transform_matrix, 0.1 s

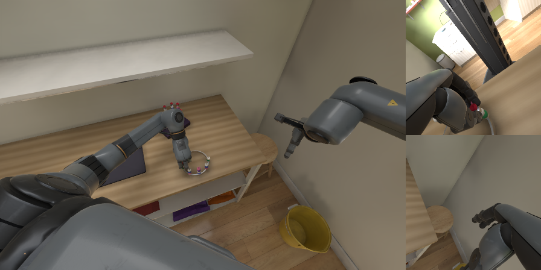R 520 -144 1073, 0 0 -100, 96 -28 0, 96, tips 17 -13 122, 29 106 123, 6 107 125, -18 107 121. L 414 248 849, 0 1 -100, 72 69 0, 6, tips 17 -35 123, 25 -60 125, 6 -57 124, -14 -42 57. Camera 121 27 1500, 58 23 -78, 36 -93 0
right matrix: 0.278 0.961 -0.001 0.520 0.961 -0.278 0.003 -0.144 0.003 -0.002 -1.000 1.073; gripper: 0.096; thumb: 0.017 -0.013 0.122; index: 0.029 0.106 0.123; middle: 0.006 0.107 0.125; ring: -0.018 0.107 0.121
left matrix: -0.693 0.721 -0.004 0.414 0.721 0.693 0.008 0.248 0.008 0.003 -1.000 0.849; gripper: 0.006; thumb: 0.017 -0.035 0.123; index: 0.025 -0.060 0.125; middle: 0.006 -0.057 0.124; ring: -0.014 -0.042 0.057

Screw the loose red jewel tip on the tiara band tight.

right matrix: 0.278 0.961 -0.001 0.520 0.961 -0.278 0.002 -0.144 0.002 -0.002 -1.000 1.073
left matrix: -0.704 0.710 -0.003 0.414 0.710 0.704 0.009 0.248 0.008 0.005 -1.000 0.848; gripper: 0.008; thumb: 0.017 -0.034 0.123; index: 0.025 -0.061 0.125; middle: 0.006 -0.058 0.124; ring: -0.013 -0.042 0.057
